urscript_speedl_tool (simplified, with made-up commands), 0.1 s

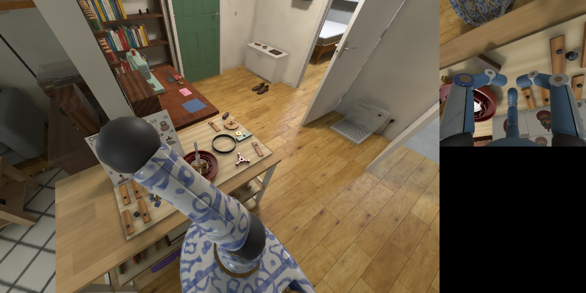R -255 731 333, 2 100 1, -96 1 28, 17, tips 0 -19 131, 14 7 130, -14 8 130. Base. Camera 853, 0 75 66, 100 0 0

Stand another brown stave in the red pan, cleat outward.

speedl(in_tool([0.141, 0.176, 0.130, -0.07, 0.04, -0.68]), a=5)
rq_move(209)
set_thumb([0.000, 0.000, 0.000])
set_index([0.000, 0.000, 0.000])
set_middle([0.000, 0.000, 0.000])
set_base([0.000, 0.000, 0.00])
